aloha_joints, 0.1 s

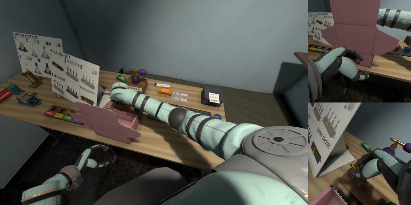R joints 49 9 -35 64 26 -70 101, 624 -15 104, 19 41 -89, 91 -42 0, 12, tips 13 27 105, 20 52 105, 5 51 105. L joints 8 54 -47 138 28 -48 99, 296 76 136, -6 -72 -69, -100 7 0, 39, tips 12 -14 104, 20 -65 105, 5 -66 105. Torso joints 327. Base. Head -24 48. Camera 89 -31 652, 57 -27 -77, -41 -91 2
[0.131, 0.938, -0.820, 2.401, 0.492, -0.839, 1.724, 0.49, 0.012, -0.014, 0.104, 0.020, -0.065, 0.105, 0.005, -0.066, 0.105, 0.851, 0.151, -0.619, 1.119, 0.445, -1.224, 1.757, 0.15, 0.013, 0.027, 0.105, 0.020, 0.052, 0.105, 0.005, 0.051, 0.105, 0.327, 0.000, 0.000, 0.000, -0.421, 0.837]

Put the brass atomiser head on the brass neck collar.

[0.131, 0.938, -0.820, 2.401, 0.492, -0.839, 1.724, 0.49, 0.012, -0.013, 0.104, 0.020, -0.065, 0.105, 0.006, -0.065, 0.105, 0.851, 0.151, -0.619, 1.120, 0.446, -1.224, 1.757, 0.11, 0.012, 0.027, 0.105, 0.020, 0.051, 0.105, 0.005, 0.050, 0.105, 0.327, 0.000, 0.000, 0.000, -0.418, 0.836]
